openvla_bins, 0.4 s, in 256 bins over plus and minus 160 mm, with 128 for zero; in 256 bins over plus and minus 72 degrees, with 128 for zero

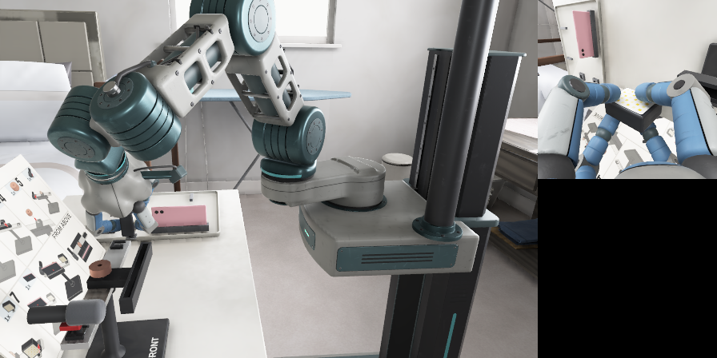R -250 62 703, -12 49 86, -62 64 -45, 30, tips 0 -24 156, 26 0 156, 0 25 156, -26 0 157. Base. Camera 533, 2 -94 -35

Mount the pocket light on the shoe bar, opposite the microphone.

129 130 128 128 129 129 24 128 128 128 128 128 128 128 128 128 128 128 128 128 128 128
